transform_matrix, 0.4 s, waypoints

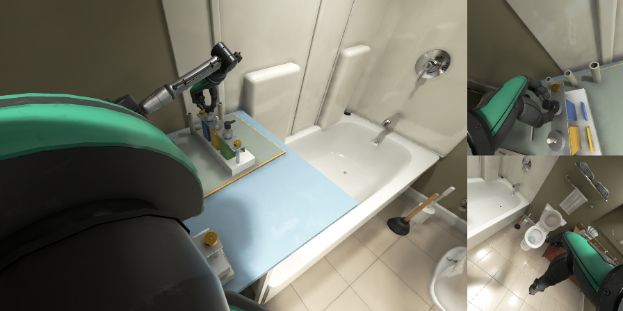R 423 -420 512, 0 0 -100, 100 0 0, 96, tips 15 -12 123, 21 106 124, 4 106 125, -13 107 122, -28 104 102. L 413 639 192, 0 0 -100, 29 -96 0, 29, tips 15 -25 124, 24 -69 125, 7 -68 126, -10 -40 66, -22 -39 60. Base. Head 50 42. Camera 69 64 554, 46 57 -69, 76 -65 -3
right matrix: 0.000 1.000 -0.002 0.423 1.000 0.000 0.001 -0.420 0.001 -0.002 -1.000 0.512; gripper: 0.096; thumb: 0.015 -0.012 0.123; index: 0.021 0.106 0.124; middle: 0.004 0.106 0.125; ring: -0.013 0.107 0.122; little: -0.028 0.104 0.102
left matrix: 0.958 0.288 -0.002 0.413 0.288 -0.958 -0.002 0.639 -0.002 0.001 -1.000 0.192; gripper: 0.029; thumb: 0.015 -0.025 0.124; index: 0.024 -0.069 0.125; middle: 0.007 -0.068 0.126; ring: -0.010 -0.040 0.066; little: -0.022 -0.039 0.060
base: 0.000 0.000 0.000
head: 0.866 0.735

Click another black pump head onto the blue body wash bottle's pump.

right matrix: -0.001 1.000 -0.002 0.423 1.000 0.001 0.001 -0.420 0.001 -0.002 -1.000 0.512
left matrix: 0.958 0.288 0.000 0.413 0.288 -0.958 -0.003 0.640 -0.001 0.003 -1.000 0.192; gripper: 0.016; thumb: 0.015 -0.032 0.124; index: 0.024 -0.064 0.125; middle: 0.007 -0.061 0.125; little: -0.021 -0.039 0.059
head: 0.864 0.733
